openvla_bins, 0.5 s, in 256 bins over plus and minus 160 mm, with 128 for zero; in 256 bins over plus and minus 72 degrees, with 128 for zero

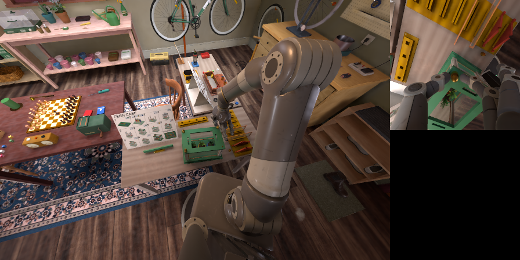R 159 -27 884, 2 54 84, 62 66 -43, 21, tips 0 -23 175, 30 101 174, 0 21 177, -30 107 171. Base. Head 16 58. Camera 945, 0 -52 -85

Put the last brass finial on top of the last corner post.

148 123 88 128 131 132 47 128 128 128 128 139 120 128 128 129 128 136 121 128 128 128 128 128
